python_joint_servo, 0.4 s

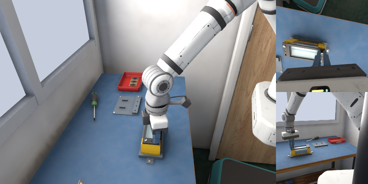R joints -44 41 93 0 46 -167, 477 406 885, 0 -1 -100, -53 85 -1, 8. Torso joints 493. Camera 318 852 1371, 38 -76 -54, -90 -43 -3
arm.servo_j([-0.774, 0.720, 1.623, -0.008, 0.806, -2.917])
arm.gripper.move(0.008)
torso.move(0.493)

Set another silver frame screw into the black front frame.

arm.servo_j([-0.775, 0.725, 1.622, -0.008, 0.800, -2.916])
arm.gripper.move(0.000)
